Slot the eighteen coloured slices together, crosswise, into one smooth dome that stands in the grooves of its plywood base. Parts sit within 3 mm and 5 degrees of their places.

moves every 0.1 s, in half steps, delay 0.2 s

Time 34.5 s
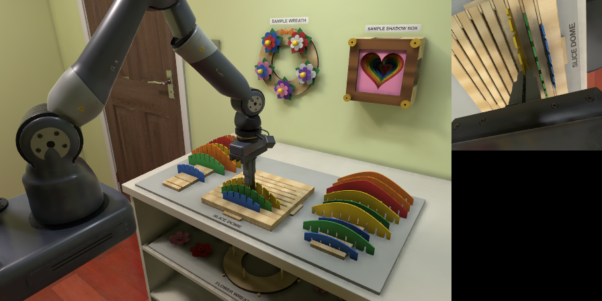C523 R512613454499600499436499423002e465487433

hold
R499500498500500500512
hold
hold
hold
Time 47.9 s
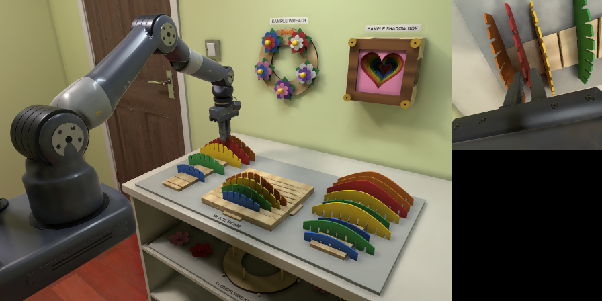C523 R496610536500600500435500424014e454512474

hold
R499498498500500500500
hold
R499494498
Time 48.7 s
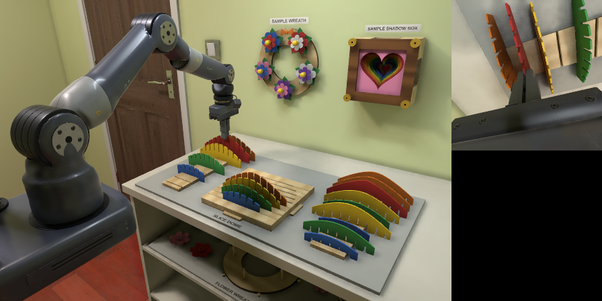C523 R496606536500600500436499424002e454510473

R512416462
R521438434
R527470413499500498500
R529498405
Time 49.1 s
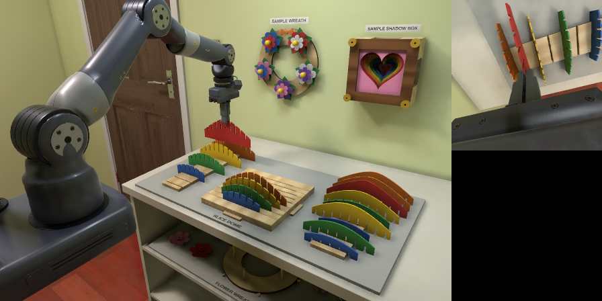C523 R498590528500600500436500424002e452498465

R532510401
R532512401
R532512399497500499500
R530512400
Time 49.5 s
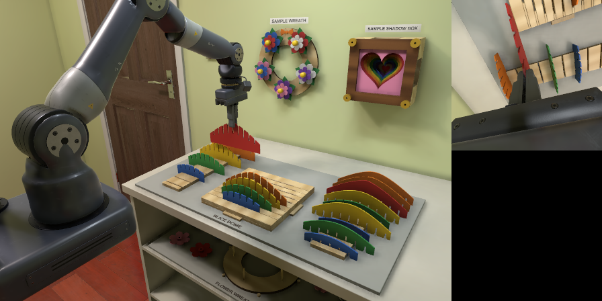C523 R505591508500600500436500424002e454490454

R530512400499500498500
R530512400499500498500
R530512402
R532514401497500499500
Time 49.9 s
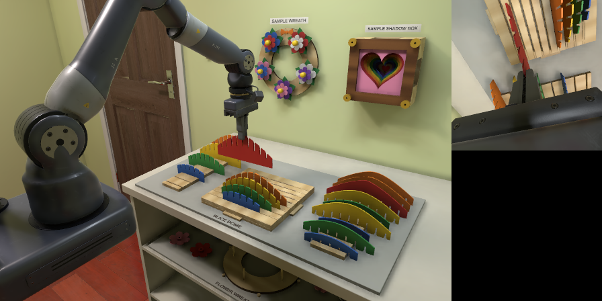C523 R511594486501600499436500424002e457485444

R530518407
R526526416499500498500
R516532446
R506532475499500498500
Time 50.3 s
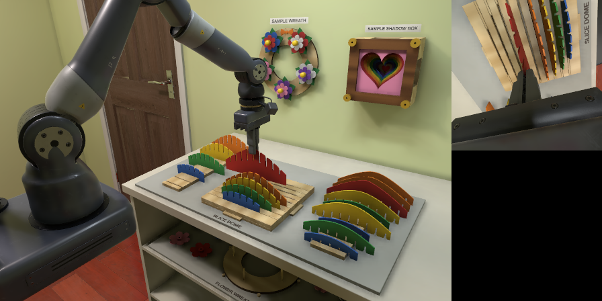C523 R518598466501600498436499423002e461484436

R500520493
R499506498
hold
hold
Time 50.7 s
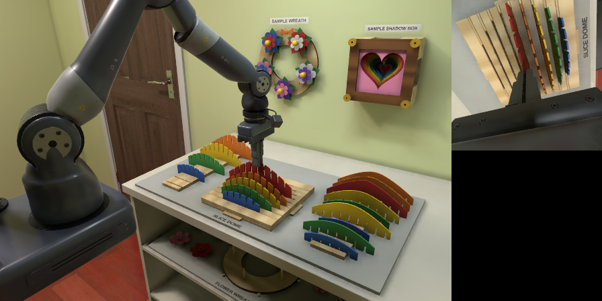C523 R519603462502600498436499423002e463486435

hold
hold
R498498501
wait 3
R499502498
R499506498
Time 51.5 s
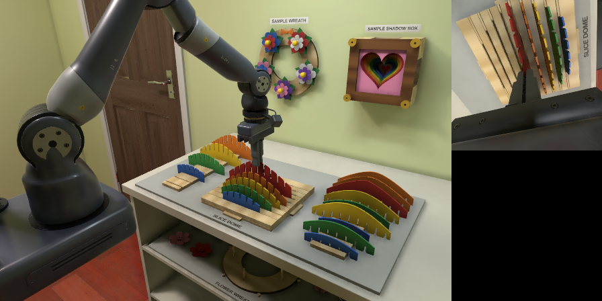C523 R518603463502600498436499423002e463486436

R501508497
R501508497
R497508499
R496506500
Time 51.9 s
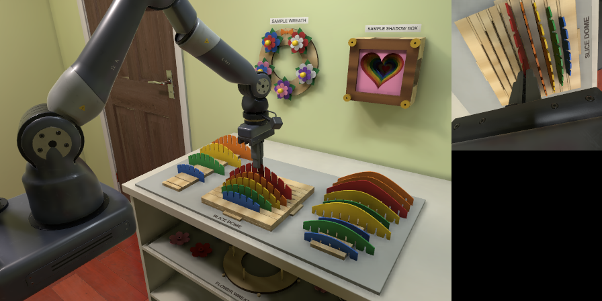C523 R519605463502600498436499423002e464486436

R496506500
R497508499
R499510498501500502500
R501508497503500505500
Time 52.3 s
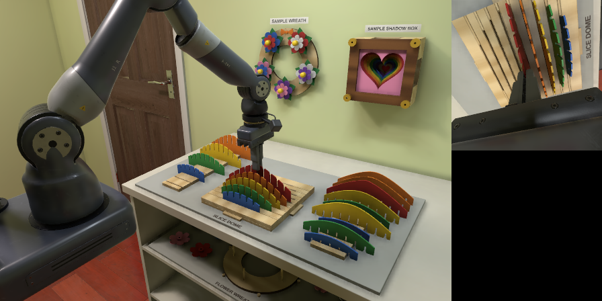C523 R518606463502600497436500423002e464487436

R502508496
R502506496504500502500
hold
R499500498500500500500
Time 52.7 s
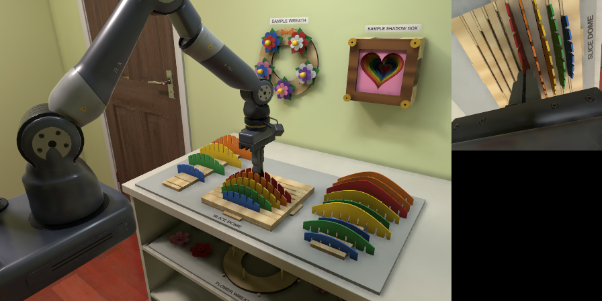C523 R519609462499600500436499423002e467489436

hold
hold
R499500498500500500512
hold
hold
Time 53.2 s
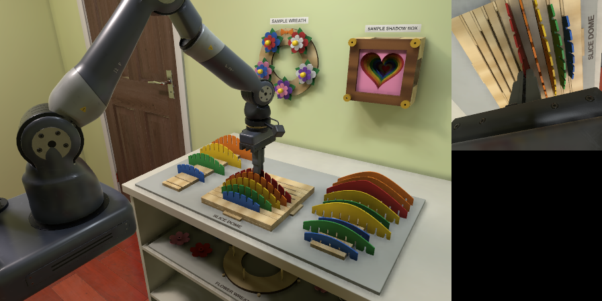C523 R519609462499600500436499423002e467489436

hold
R499490498
R499472498
R497450507
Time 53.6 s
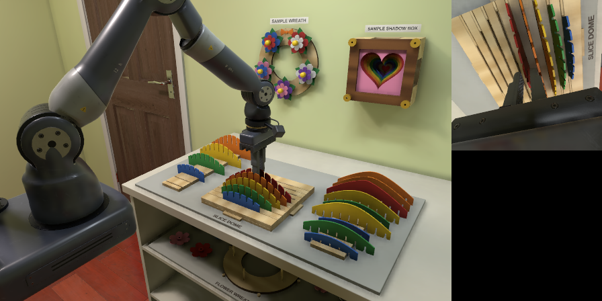C523 R519609462499600500436499423014e467489436

R494428520
R488430542
R481456570
R478486588
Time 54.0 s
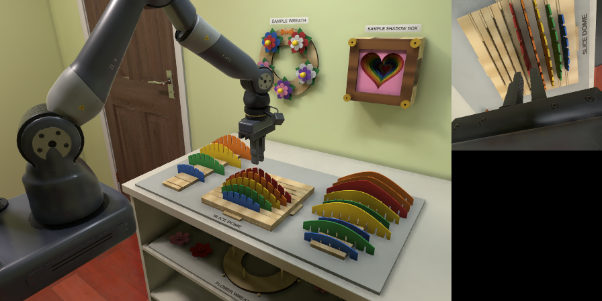C523 R518596466500600500436500423014e460483435

R478504595
R478512595
R476516596
R476516596
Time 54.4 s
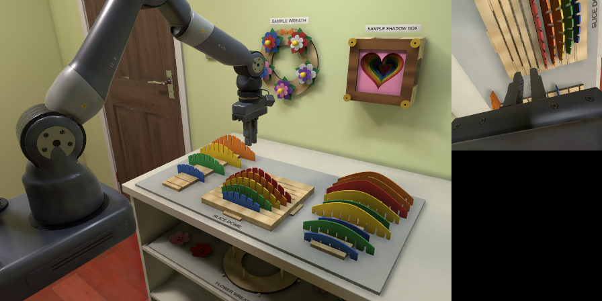C523 R514594485499600499436499423014e459488445

R478514595
R478512595
R476512596
R475514594
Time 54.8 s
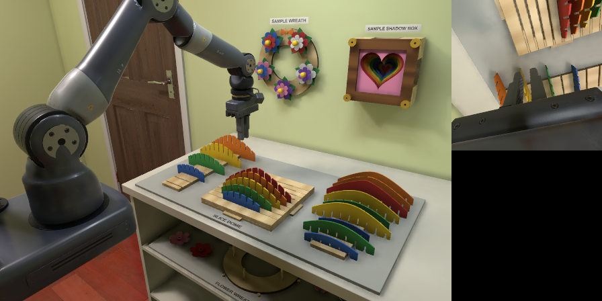C523 R510598507499600499436499423014e458496458

R477514593
R478514595
R478514591
R483514576500500500500
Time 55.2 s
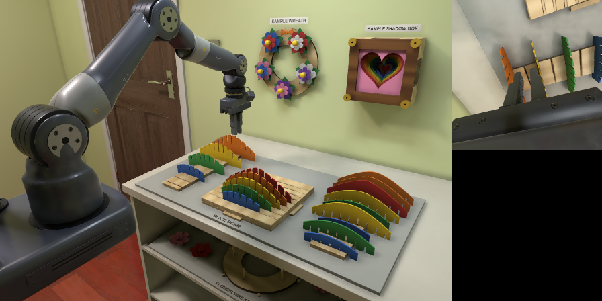C523 R505601528499600499436499423014e457509470

R487518552
R494516525
R498506508
hold
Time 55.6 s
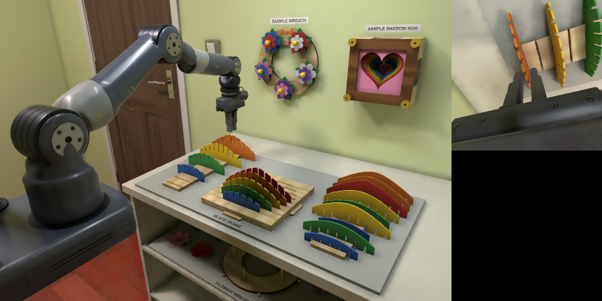C523 R502604543499600498436498423014e457519477

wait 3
R501498497
R502498496
hold
hold
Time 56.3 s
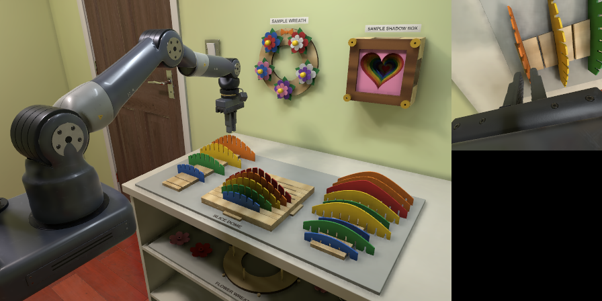C523 R502605544499600499436499423014e457521478

hold
R499512498
R499526498
R501530497
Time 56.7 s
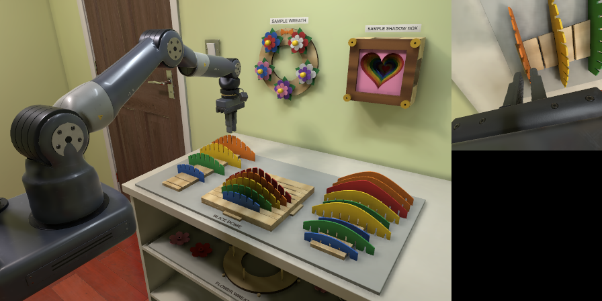C523 R502606544500600499436499423014e457522478

R501526497
hold
R499502498
hold
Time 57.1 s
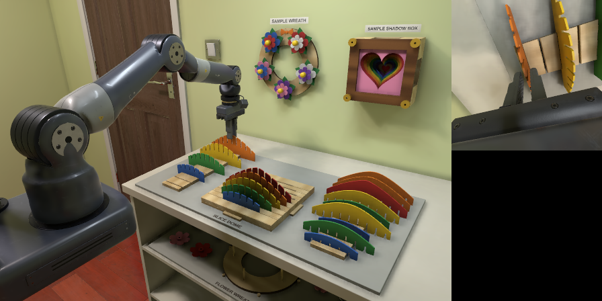C523 R502612544499600499436499423014e457524479

R499498498503500501486
hold
R500498496500500500500
hold
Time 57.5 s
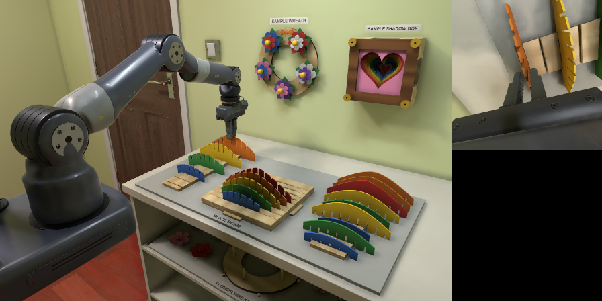C523 R502612544499600500436499423006e457524478

hold
hold
R501488497
R501470497
R500444496
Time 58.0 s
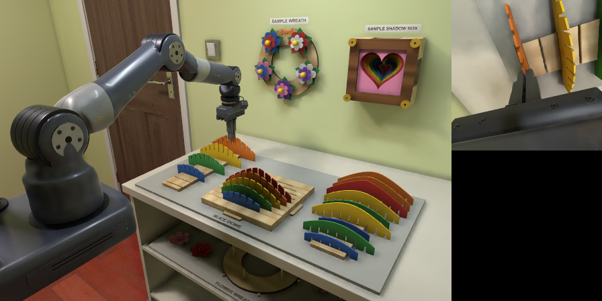C523 R502612544499600500436499423002e457524478

R501422490
R507414473
R515426444
R522454421
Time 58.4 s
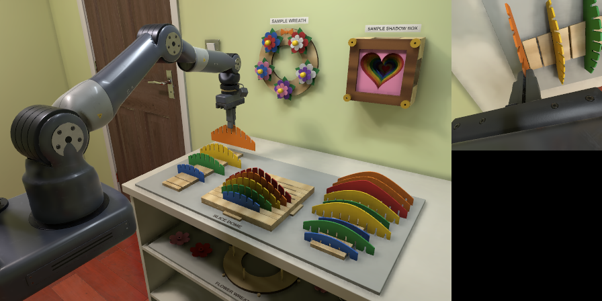C523 R503596541500600500436500423002e456514474

R524478408499500498500
R525494403
R528498399
R527500402497500499500
